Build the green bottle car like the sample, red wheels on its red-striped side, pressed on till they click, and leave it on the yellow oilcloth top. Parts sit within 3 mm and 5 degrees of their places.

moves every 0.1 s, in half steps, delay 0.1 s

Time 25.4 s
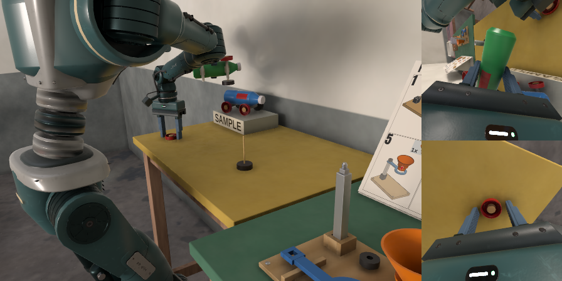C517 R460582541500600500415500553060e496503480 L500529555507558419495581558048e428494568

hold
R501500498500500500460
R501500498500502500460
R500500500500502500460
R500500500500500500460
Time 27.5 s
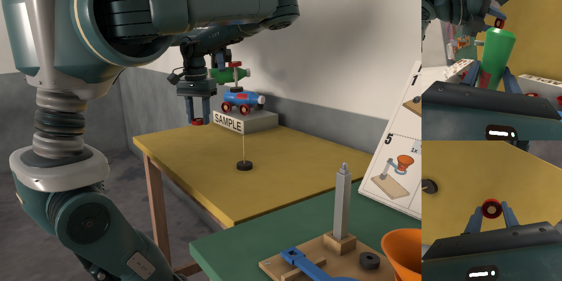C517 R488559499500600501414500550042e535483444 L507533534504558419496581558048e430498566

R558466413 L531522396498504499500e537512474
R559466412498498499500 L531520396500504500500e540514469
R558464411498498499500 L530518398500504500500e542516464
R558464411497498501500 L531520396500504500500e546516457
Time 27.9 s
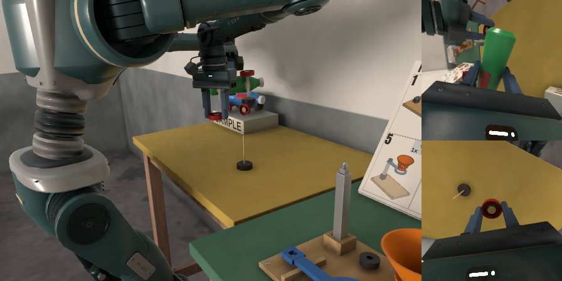C517 R501551480500600501413500549042e542478419 L514538511502558418498582558048e438501561

R558464413 L532522399500504500500e546512452
R558464413500498500500 L532522399500504500500e547512446
R558464413500496500500 L530520398501504498500e548512442
R557466412 L528522406501504498500e541512441
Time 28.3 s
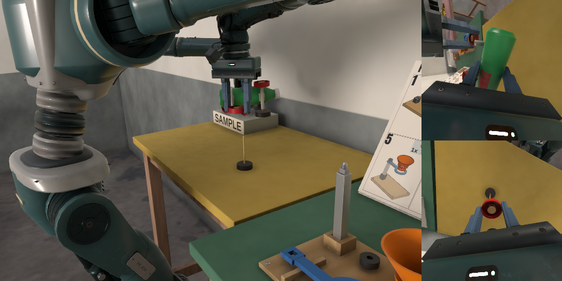C517 R514542461500600501412499548042e539476390 L521543488498558418500582558048e449504550

R555466416498498499500 L523526419e535514444
R544472435 L516524450498502499500e523512458
R531482455 L509518475
R517492477497498501500 L502510492500500500500
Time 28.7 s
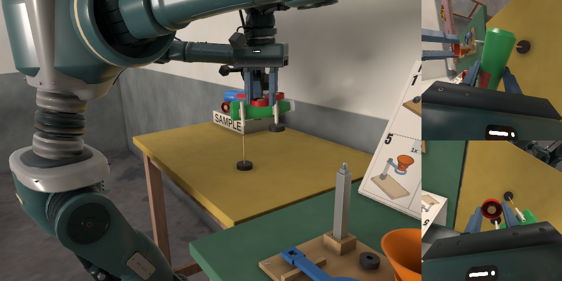C517 R526535443500600501411500546042e530478368 L526548471497558419502582558048e457506538

R507496492
L500500500
hold
hold
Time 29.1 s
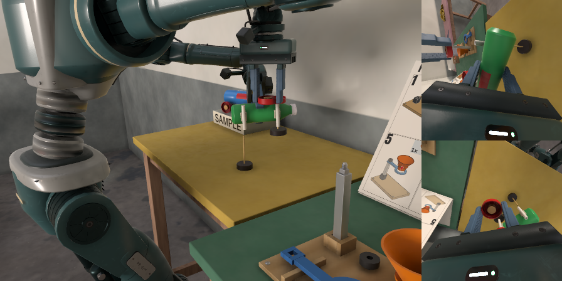C517 R528534440500600500411500546042e528479365 L527549470497558419502582558048e457507536

L499504502
R501502503 L496508503501500503500
R496504512500496500500 L496512503503500504500
R490508522500490500500 L497514501504500505500
R484514539500480500500 L499516502
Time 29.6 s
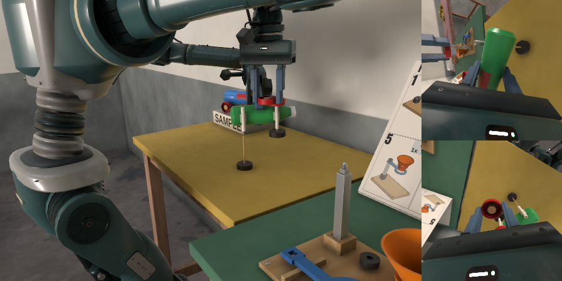C517 R527534441500600500411500545042e528479366 L526551470496559419501581559048e457507536

R476518553500474500500 L499518502
R474520561500472500500 L499526502
R473522563502470501500e532486572 L500536500
R474522561502470501500 L500552500
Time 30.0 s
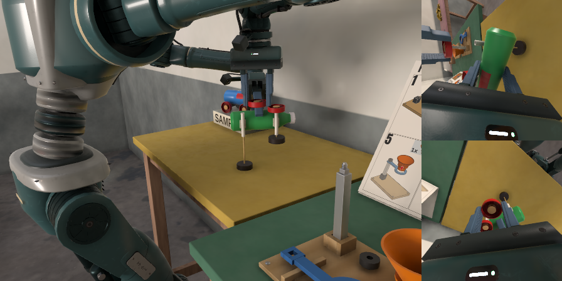C517 R523538452500600499404500528042e535477379 L526555470495560420500580560048e458509535

R475518555503472499500 L500564500
R479514543500478500500 L500564500
R487510529500486500500 L500554500
R494504515 L501534498
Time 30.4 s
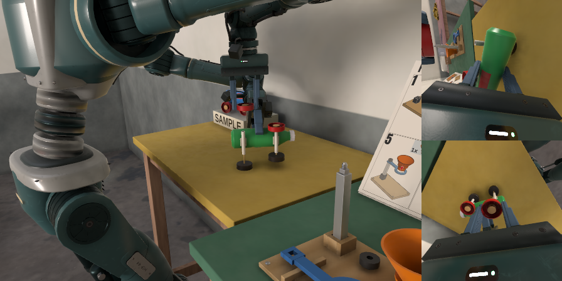C517 R517542464500600499400500507042e540475394 L526568470495559420500580559048e458516529

R498500504502498501500 L501518498
L500508500
hold
hold
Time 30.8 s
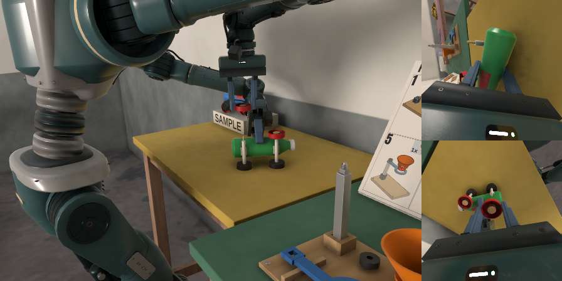C517 R516543466500600500400500504042e540475396 L526573470495559420500581559048e458518526

R500516500
R501532498
R499550497
R499560497e502522513
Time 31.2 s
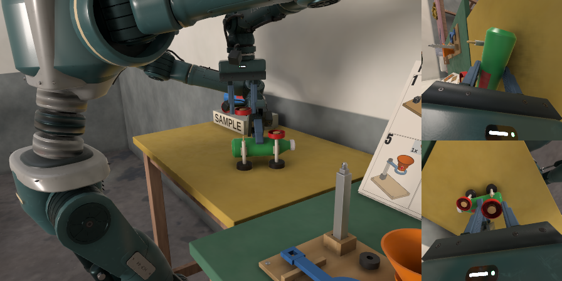C517 R516546465500600500400500504042e541477396 L526573470495559419500581559048e458518526

R498556499e503518511
R498544499
R500534500
R500528500
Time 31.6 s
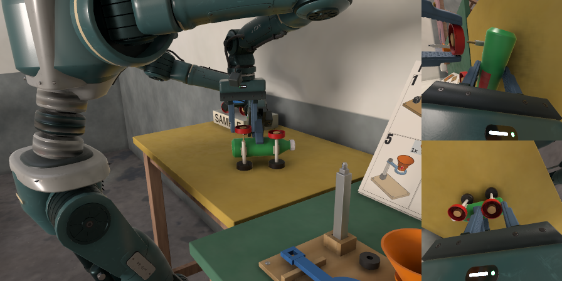C517 R516558465499600500400499504042e541482398 L526573470495559419500581559048e458518526

R500524500
R500520500
R501522498
hold
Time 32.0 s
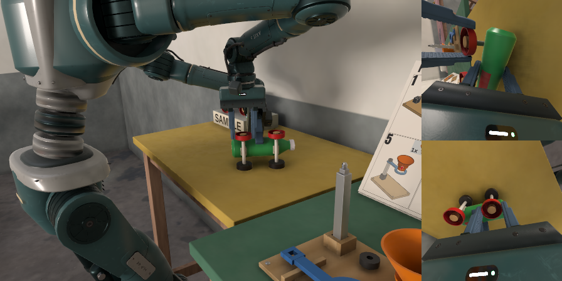C517 R516562465500600500400500504042e542483399 L526573470495559420501581559048e458518526

R501512498
R501502498
R501494498500500500500
R500486500
R500486500
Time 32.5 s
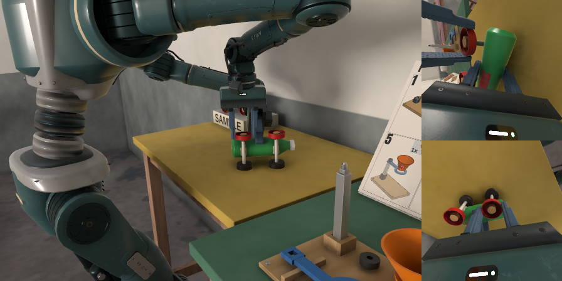C517 R516561465500600500400500504042e542483398 L526573470495559419500581559048e458518526

hold
hold
R500494500501500498518
hold
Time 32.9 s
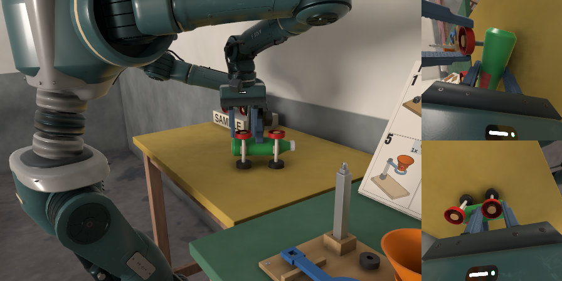C517 R516560465499600500400499504042e542483398 L526573470495559419500581559048e458518526

hold
hold
R501500498 L501500503
R502486492 L501490503507500499500
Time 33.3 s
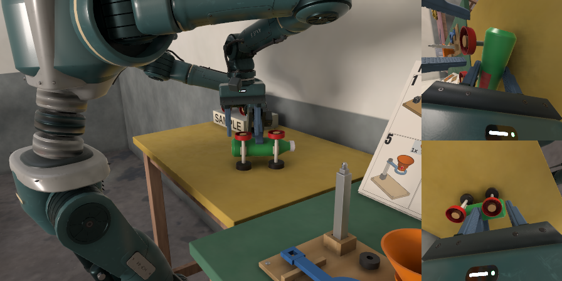C517 R516559465500600501400500504060e542483398 L526573470495559419501581559048e458518526

R505472482500504500500 L500478504515502497500e504470527
R514468458500514500500 L498468508525506495500
R523468433497524501500 L493466512532506492500
R530478416497530501500 L492472514534506491500
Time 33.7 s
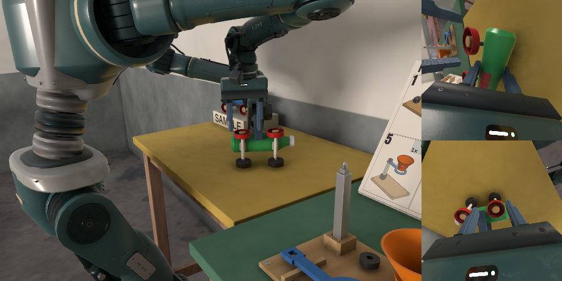C517 R518554460500600501400500509060e540481391 L526569471495568427503573568048e459512531

R532486411500534500500 L493480517534508491500
R535490405500536500500 L492490519534508491500
R535490405500536500500 L490498518533508493500
R536490404498536499500 L491502520533508493500
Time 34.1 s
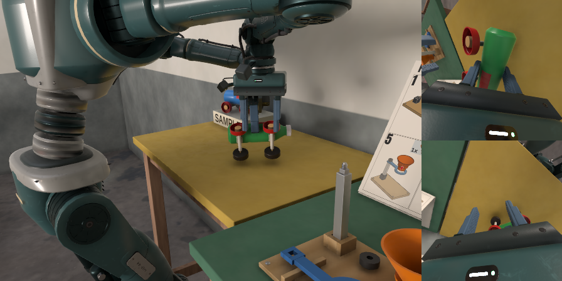C517 R525550441500600500406500534060e529483367 L524565475497585448512552584048e460501536

R537490406498534499500 L491502520534508491500e509452496
R536492408500534500500 L491500520534506491500
R534492412500534500500e425524450 L491500520536506492500
R526492430497528501500e446520466 L491500520536508492500
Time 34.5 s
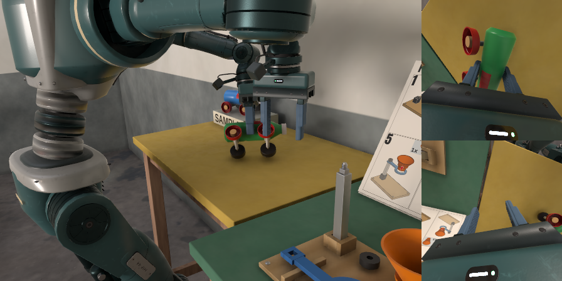C517 R533548420500600501419499558060e511488348 L522565480500596472519527594048e462491535

R519494453498518499500e467514485 L492500519534508491500
R511498476498508499500 L493500521534508491500
L491500520534508491500
L491500520534506491500
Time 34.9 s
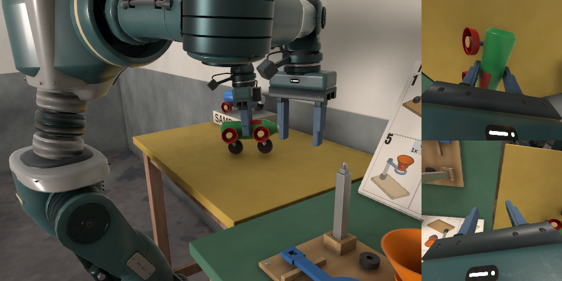C517 R538547408500600500428500570060e502492342 L520565484505600499526500597048e464482530

L493502521534506491500e507492479
L494506519536506492500e508518481
L492512519535506494500e507528483
L493518517533508493500e510532478
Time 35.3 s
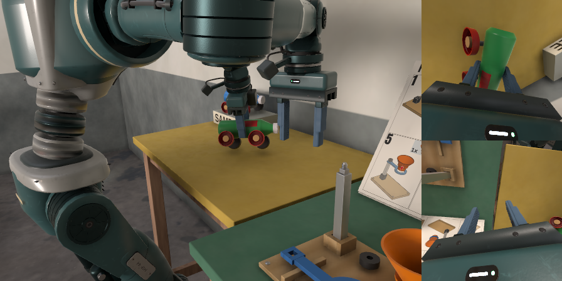C517 R538547408500600500428500570060e502492343 L518565489512596525530472591048e466481525

L493520517533506490500e510528478
Re500504500 L493520512527506492500e505526478
L495520509520504497500e503530486
Re498498499 L500516504510502499500e502524492
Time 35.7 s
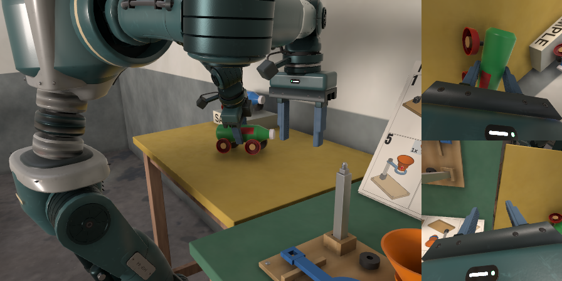C517 R538547408500600500428500570060e502492343 L517570493520586547532449580048e467487521

L499514502e499516497
Re500496500 Le499510502
hold
hold
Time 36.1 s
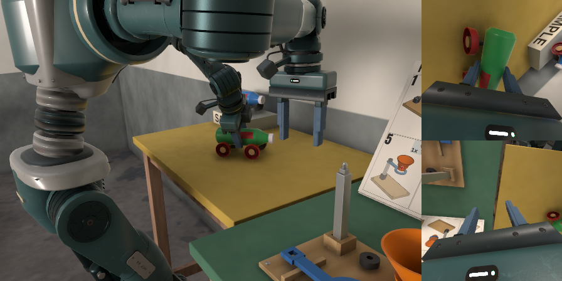C517 R538547408500600500428500570060e502491343 L517572493521584551532445577048e467491520

hold
hold
hold
L502502501500500500521
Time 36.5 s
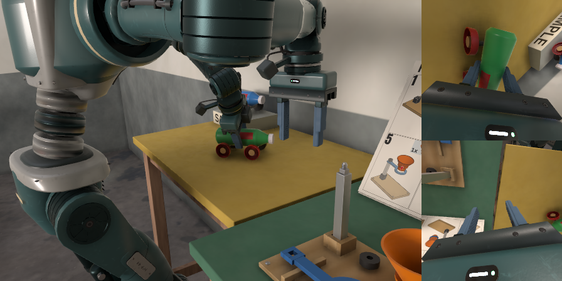C517 R538547408500600500428500570060e502492343 L517572493521584550532446577048e467491520

hold
hold
hold
L499496497
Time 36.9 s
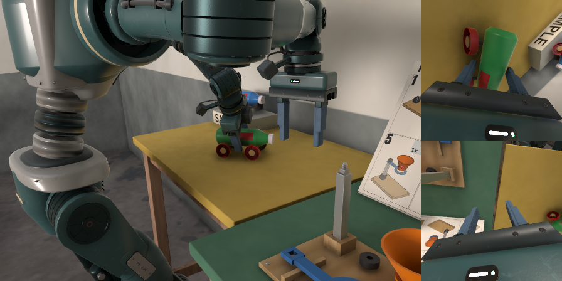C517 R538547408500600500428500570060e502492343 L517572493521584550532445577069e467491520

L494484490e498502504
L492466482e497510510
L489446474e497510510
L488426468e501488503
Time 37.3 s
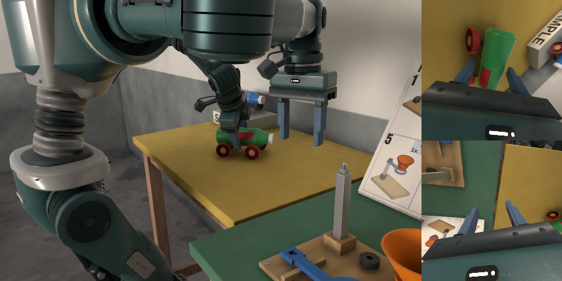C517 R538547408500600500428500570060e502491343 L516568491521584550532446578069e467492521

L489408474
L490406481e501442498
L494424490e500444496
Re500498500 L497450494e498468499
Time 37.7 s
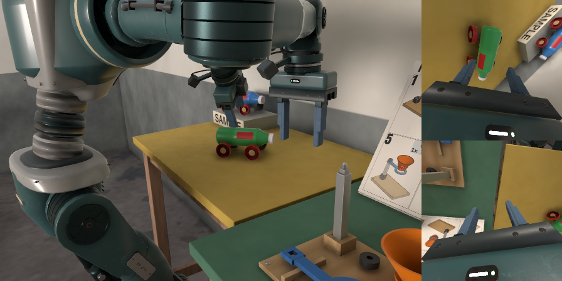C517 R538547408500600500428500570060e502492343 L513550485521584550532446578069e467485522

L498474495e499490502
Re498496499 Le499494497
hold
hold
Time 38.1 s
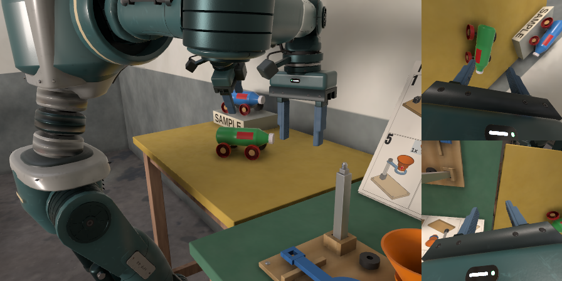C517 R538547408500600500428500570060e502491343 L513543484521584550532446578069e467480521

hold
hold
hold
hold
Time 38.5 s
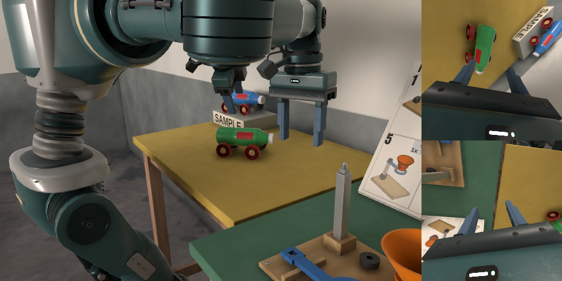C517 R538547408500600500428500570060e502492343 L513543484521584550532446577069e467480521

hold
hold
hold
hold
